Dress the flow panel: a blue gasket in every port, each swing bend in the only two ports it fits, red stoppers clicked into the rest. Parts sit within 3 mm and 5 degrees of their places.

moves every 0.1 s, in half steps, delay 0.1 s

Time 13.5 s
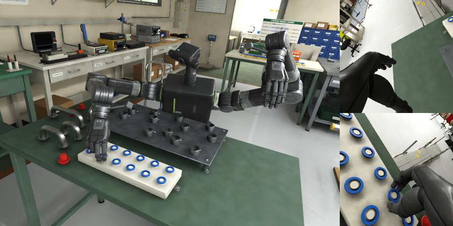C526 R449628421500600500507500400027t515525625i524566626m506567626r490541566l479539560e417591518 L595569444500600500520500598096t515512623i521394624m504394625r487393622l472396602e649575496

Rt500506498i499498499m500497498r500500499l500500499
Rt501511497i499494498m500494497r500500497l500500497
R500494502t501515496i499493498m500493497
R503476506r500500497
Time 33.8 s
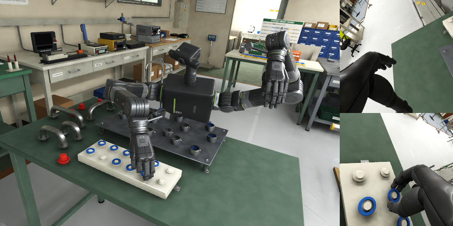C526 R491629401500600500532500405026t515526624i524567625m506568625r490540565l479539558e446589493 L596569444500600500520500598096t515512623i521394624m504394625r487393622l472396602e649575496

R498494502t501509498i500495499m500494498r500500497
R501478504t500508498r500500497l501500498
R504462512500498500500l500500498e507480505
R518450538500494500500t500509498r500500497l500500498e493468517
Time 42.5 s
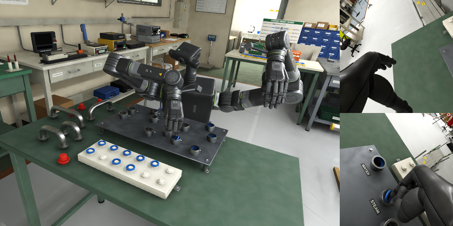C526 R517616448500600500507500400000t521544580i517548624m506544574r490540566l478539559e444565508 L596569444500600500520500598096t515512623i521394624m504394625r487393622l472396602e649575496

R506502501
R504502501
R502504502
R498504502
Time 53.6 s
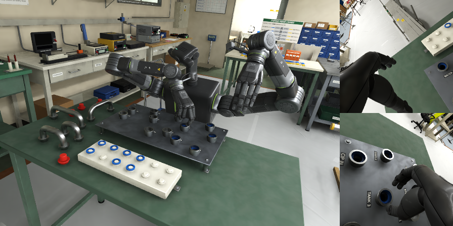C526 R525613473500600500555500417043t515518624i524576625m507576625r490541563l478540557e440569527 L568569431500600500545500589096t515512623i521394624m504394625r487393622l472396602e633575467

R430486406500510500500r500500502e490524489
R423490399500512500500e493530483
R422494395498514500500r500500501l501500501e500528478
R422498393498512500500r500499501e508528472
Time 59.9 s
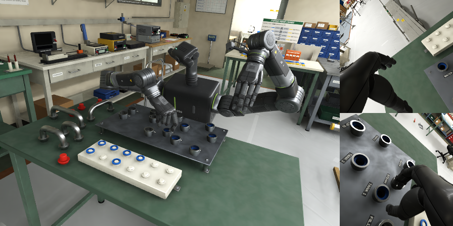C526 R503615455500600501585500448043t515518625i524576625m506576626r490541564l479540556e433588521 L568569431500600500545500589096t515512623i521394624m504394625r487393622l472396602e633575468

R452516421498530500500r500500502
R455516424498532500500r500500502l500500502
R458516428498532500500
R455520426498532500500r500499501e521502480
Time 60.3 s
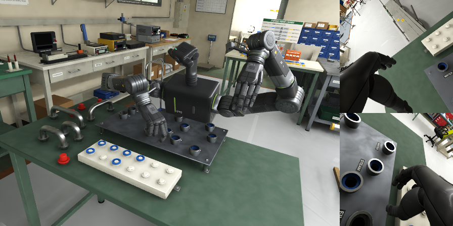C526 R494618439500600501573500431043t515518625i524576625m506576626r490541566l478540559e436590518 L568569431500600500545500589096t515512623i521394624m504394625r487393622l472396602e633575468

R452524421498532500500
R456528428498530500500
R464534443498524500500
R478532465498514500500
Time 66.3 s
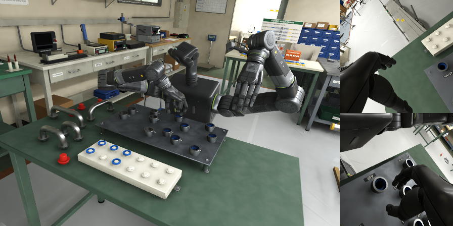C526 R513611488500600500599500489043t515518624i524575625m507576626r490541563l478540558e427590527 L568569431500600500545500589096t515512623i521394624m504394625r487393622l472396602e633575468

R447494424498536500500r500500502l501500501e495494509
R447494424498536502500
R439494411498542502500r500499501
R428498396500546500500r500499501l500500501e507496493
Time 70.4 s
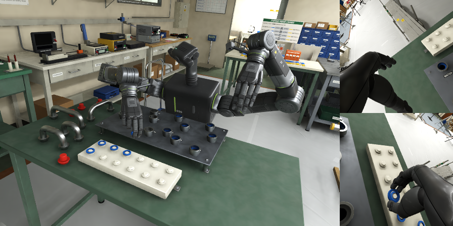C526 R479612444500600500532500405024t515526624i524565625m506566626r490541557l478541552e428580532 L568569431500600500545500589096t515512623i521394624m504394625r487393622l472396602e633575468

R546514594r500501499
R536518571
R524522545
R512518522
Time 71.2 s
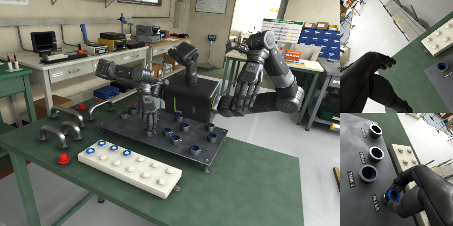C526 R489617462500600500532500405025t515526624i524565625m506566626r490542556l478542551e424580539 L568569431500600500545500589096t515512623i521394624m504394625r487393622l472396602e633575468

hold
R496498501
R496500499
hold
hold
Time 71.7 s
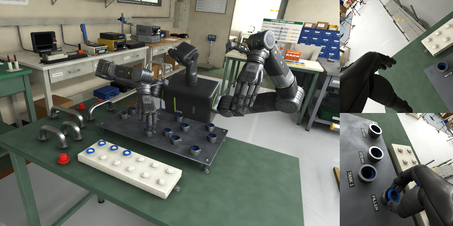C526 R488617462500600500532500405025t515526624i524565625m506566626r490542556l478542551e424580539 L568569431500600500545500589096t515512623i521394624m504394625r487393622l472396602e633575468

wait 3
R498498502500498500500t500508498i500497499m500496498
R498498502500496500500t500501500i500499500m500499500
Rt500499500i500501500m500501500
Rt500499500i500502500m500502500
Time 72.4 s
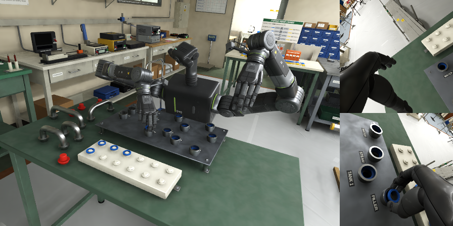C526 R488617462500600500534500406027t515524625i524565625m506566626r490542556l478542551e424580539 L568569431500600500545500589096t515512623i521394624m504394625r487393622l472396602e633575468

Rt500498500i500503500m500503500
R500496502t500498500i500503500m500503500
R500490502t500493500i500508500m500510500r500500503l500499503
R498484502t500495500m500508500r500499503
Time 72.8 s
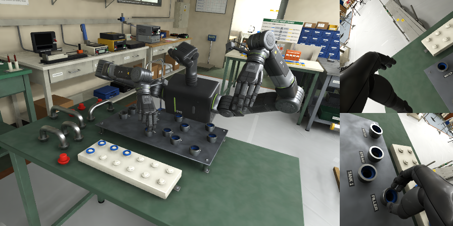C526 R488617461500600500533500406034t515521625i524570625m506571626r490542557l478542551e424580539 L568569431500600500545500589096t515512623i521394624m504394625r487393622l472396602e633575468

R493480493i500506500m500505500r500498507l501498506
R487482480l500499503
R474492456r500500504l500500503e511502480
R463502433r500500503l500500502e512512472
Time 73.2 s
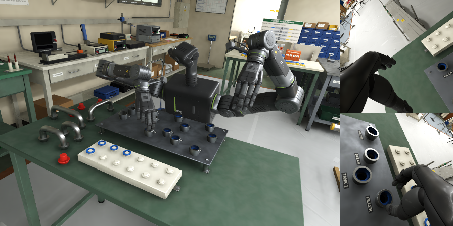C526 R486614457500600501534501406043t515518625i524576625m506576626r490540563l478540556e425580537 L568569431500600500545500589096t515512623i521394624m504394625r487393622l472396602e633575468

R454510418498502500500e516516463
R451518413r500500502e517524457
R452522415498502500500l501500501e521528454
R452528419e523530454
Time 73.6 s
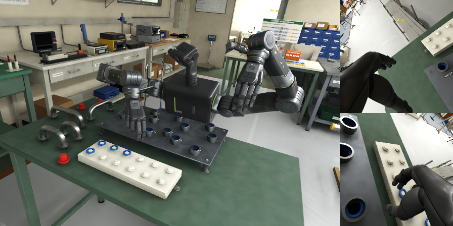C526 R477617440500600500533500406043t515517625i524576625m506576626r490540566l478540558e429584529 L568569431500600500545500589096t515512623i521394624m504394625r487393622l472396602e633575468

R461538433498502500500
R472546452l500499501
R486544476
R493534493
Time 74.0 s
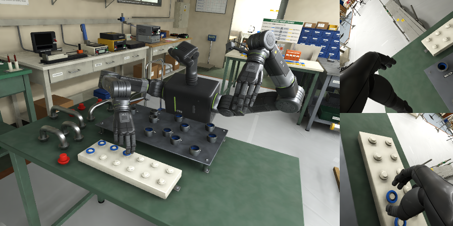C526 R471626429500600500532500405043t515517625i524576625m506576626r490540566l479539559e431590523 L568569431500600500545500589096t515512623i521394624m504394625r487393622l472396602e633575468

R498516502
hold
hold
hold
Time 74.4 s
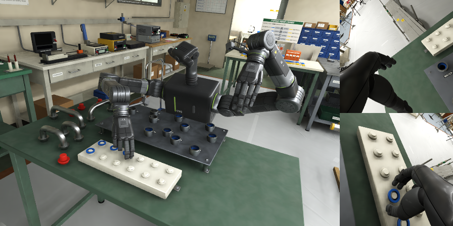C526 R471628429500600500532500405043t515517625i524576625m506576626r490540566l479539559e431591523 L568569431500600500545500589096t515512623i521394624m504394625r487393622l472396602e633575468

hold
Rt500506500i500494500m500494500
Rt500512500i500489500m500488500
Rt500512500i500488500m500487500
Rt500502499i499499499m500498499
Rt500506498i499499499m500498498r500500499l500500499
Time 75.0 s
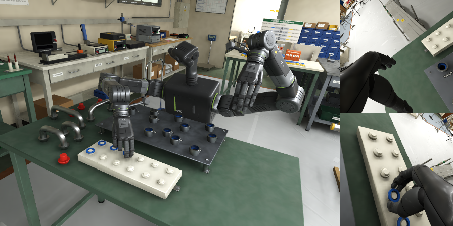C526 R471628429500600500532500405026t515525625i524566626m506567626r490540566l479539559e431591523 L568569431500600500545500589096t515512623i521394624m504394625r487393622l472396602e633575468

Rt501512496i499497498m500496497r500500497l501500497
Rt501514497i499494499m500494498
Rt501512497m500493498r500500497
R501488504t501509498m500494498r500500497l501500497
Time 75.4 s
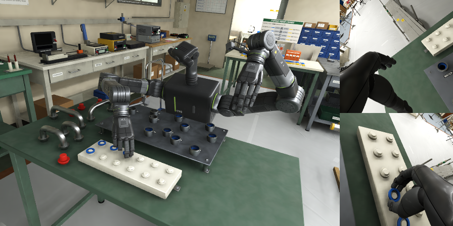C526 R470628429500600500532500405025t515527624i524567625m506568625r490540563l479539557e431591523 L568569431500600500545500589096t515512623i521394624m504394625r487393622l472396602e633575468

R501470506t500507498i500496499m500495498
R506450525500496500500t500507499r500500497
R515438554500488500500r500500497l500500498e486472529
R524440585500480500500m500496499e473474545
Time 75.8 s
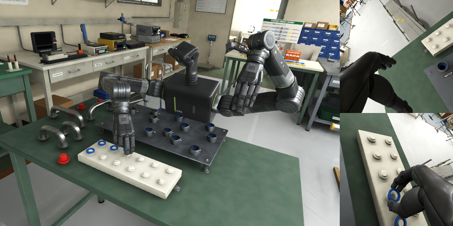C526 R471622432500600500534500406026t515526624i524566625m506567625r491540560l480539554e430587526 L568569431500600500545500589096t515512623i521394624m504394625r487393622l472396602e633575468

R531450602500476500500t500509498r499501497l500501498e468484550
R534464608502474500500t501511497i499496499m500495499e466488552
R535474612502472500500t501512497i499495499l500501499e467494556
R535482614502472500500t501512497m500494498r500501499l500501499e467502556
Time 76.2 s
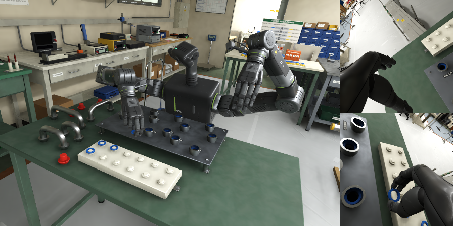C526 R478613451499600500548500412025t515527624i524567625m506568625r490541557l479540552e423584537 L568569431500600500545500589096t515512623i521394624m504394625r487393622l472396602e633575468

R536490618502474498500i499494499m500493498e468508554
R535498616502474498500r500502499l500501499e472510551
R535504616502474500500e474510551
R534510610500474500500e477514546
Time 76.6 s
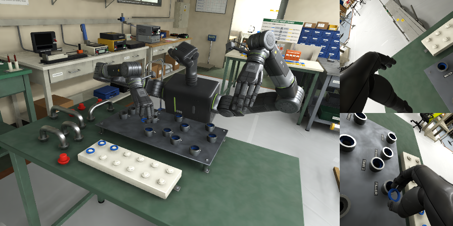C526 R485612474500600499563500423025t515527624i524566625m506567625r490542556l478541551e417586548 L568569431500600500545500589096t515512623i521394624m504394625r487393622l472396602e633575468

R533516600502476500500e479516542
R525520579502482500500e485512533
R517520552502488500500
R508516527t501509498i499495499m500495498
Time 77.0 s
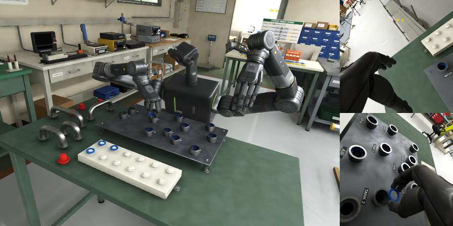C526 R491615491499600500574500432025t515527624i524566625m506567625r490543556l478541551e414588555 L568569431500600500545500589096t515512623i521394624m504394625r487393622l472396602e633575467

Rt501507499i499496499m500496499
R501502504
Rt500508498
hold
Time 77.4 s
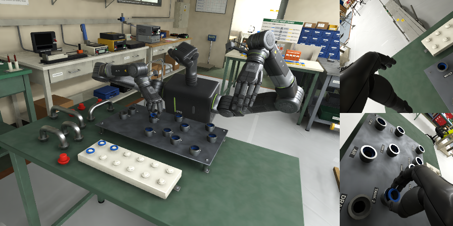C526 R491617493500600500575500434026t515526624i524566625m506567625r490543556l478541551e414588555 L568569431500600500545500589096t515512623i521394624m504394625r487393622l472396602e633575467

hold
R498498502500498498500t500504499i500498499m500498499
R498498502500496498500t501500500i500499500m500499500
R498498502500496500500t500499500i500501500m500501500
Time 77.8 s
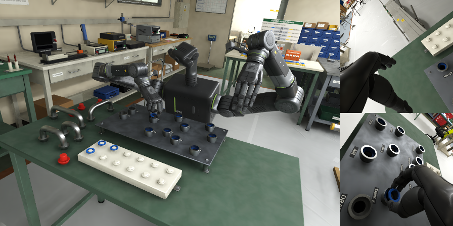C526 R491617493500600500575500434026t515526624i524566625m506568625r490543556l478541551e414589556 L568569431500600500545500589096t515512623i521394624m504394625r487393622l472396602e633575467

Rt500498500i500502500m500502500
Rt500498500i500503500m500503500
R500496502t500497500i500503500m500503500
R500490502t500494500i500507500m500507500r500500503l500500502
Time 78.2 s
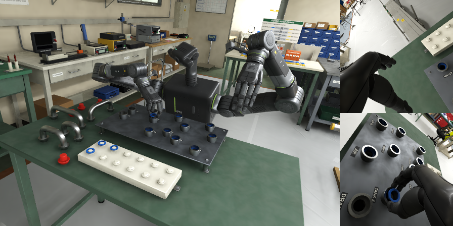C526 R491617493500600500576500435031t515524624i524569625m506570626r490543556l478541551e414589555 L568569431500600500545500589096t515512623i521394624m504394625r487393622l472396602e633575467

R498484500r500499504l500499503
R492480491500502500500m500504500r500498507l501498506
R484478476500506500500l500499504
R469478448500514500500r500500504
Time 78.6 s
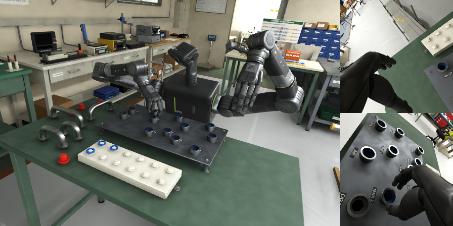C526 R490614492500600500576500434042t515518624i524575625m506576626r490541561l479540555e414588554 L568569431500600500545500589096t515512623i521394624m504394625r487393622l472396602e633575468

R455484424498520500500r500500502l500500502e509494478
R444492408498524500500r500500502e510498472
R442498404500526500500e511500468
R440504405500528500500l500500502e514500463
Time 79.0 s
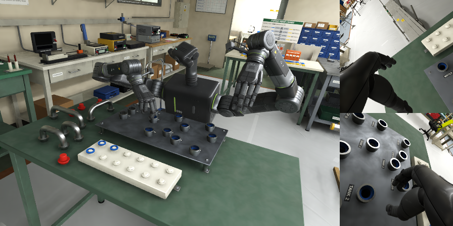C526 R481612477500600500566500425043t515518624i524575625m506576626r490541565l478540558e416587549 L568569431500600500545500589096t515512623i521394624m504394625r487393622l472396602e633575468

R441510402498528500500r500499501e516500463
R442518404498528500500e516504461
R442524406498526500500l501500501e519508454
R444530408498526500500e519514454
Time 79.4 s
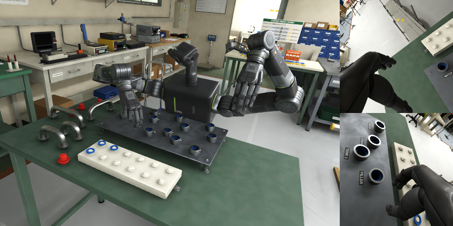C526 R469615457501600501551500414043t515518624i524575625m506576626r490540566l478540559e419588541 L568569431500600500545500589096t515512623i521394624m504394625r487393622l472396602e633575468

R447536411498526500500e521514454
R452544421498524500500e519514458
R459546434498520502500e517518465
R473542460498514502500
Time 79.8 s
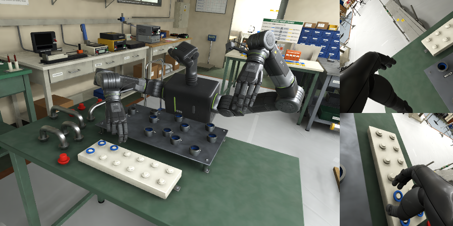C526 R459623440501600501536500407043t515518624i524575625m506576626r490540566l479539560e423591533 L568569431500600500545500589096t515512623i521394624m504394625r487393622l472396602e633575468

R489532484
R498516498
hold
hold
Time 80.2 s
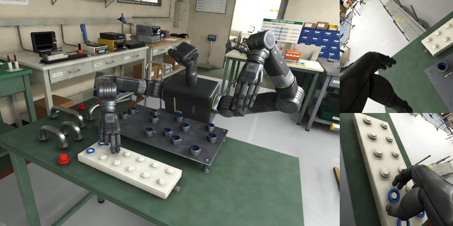C526 R457628436500600500532500405043t515518624i524575625m506576626r490540566l479539560e423593532 L568569431500600500545500589096t515512623i521394624m504394625r487393622l472396602e633575468

hold
hold
Rt500505500i500495500m500494500
Rt500511500i500489500m500488500
Rt500512500i500489500m500487500
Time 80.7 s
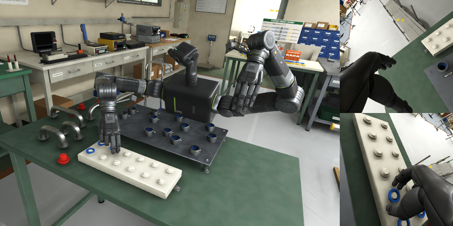C526 R457628436500600500532500405034t515522624i524571625m506571626r490540566l479539560e423593532 L568569431500600500545500589096t515512623i521394624m504394625r487393622l472396602e633575468

Rt500510500i500495500m500494499
Rt500500499m500498499
Rt500506498i499498499m500496498r500500499l500500499
Rt501511497i499495499m500492498r500500497l500500497
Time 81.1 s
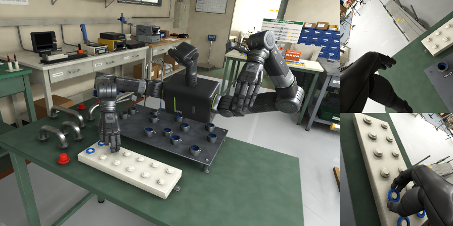C526 R457628436500600500532500405027t515525624i524566625m506567626r490540566l479539560e423593532 L568569431500600500545500589096t515512623i521394624m504394625r487393622l472396602e633575468

Rt501515496i499494498m500491497
R501488504r500500497
R503468508t501515497i499494499r500500497l501500498
R513448528500492500500i499494499l501501498
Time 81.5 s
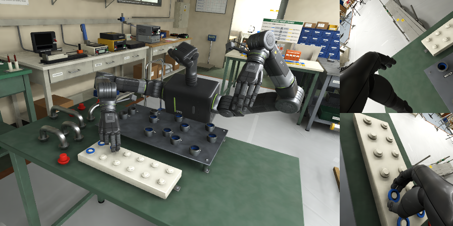C526 R457626436500600500532500405025t515526624i524566625m506566626r490540562l479540557e423592532 L568569431500600500545500589096t515512623i521394624m504394625r487393622l472396602e633575468

R529438564500480500500r500500497l501501498
R543442600500470500500t501514496r500500497l500500498e474484553
R550450621500464498500e470488562
R556464633500460498500r500501497l500500498e469494568
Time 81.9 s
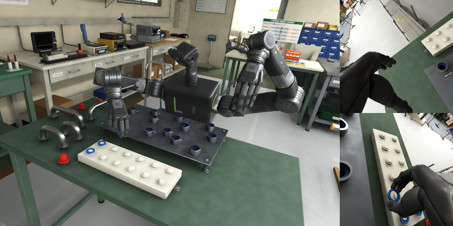C526 R464615453500600499548499412025t515526624i524565625m506566626r490540559l479540554e419588541 L568568431500600500545500589096t515512623i521394624m504394625r487393622l472396602e633575468

R558478632502460500500
R561482634502460500500
R561490636502458500500r499501499l500501498e476510553
R561500636502458500500e480510554
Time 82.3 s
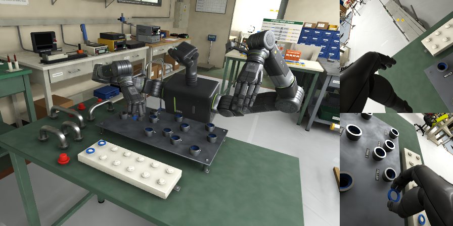C526 R476612479500600499570500429025t515526624i524565625m506566626r490541557l479541552e414590553 L568569431500600500545500589096t515512623i521394624m504394625r487393622l472396602e633575468

R561506638502460500500e484510551
R558512628502462498500r500502499e487514543
R549516614502466498500e490516536
R539518589502474500500e492512526
